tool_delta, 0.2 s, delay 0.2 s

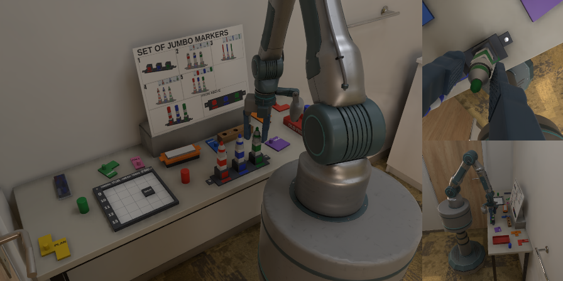R 152 677 991, -1 100 -1, 97 0 -24, 36. Base. Camera 784, -1 57 82, 100 2 0

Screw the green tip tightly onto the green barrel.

R501498500500501491483 B500500500
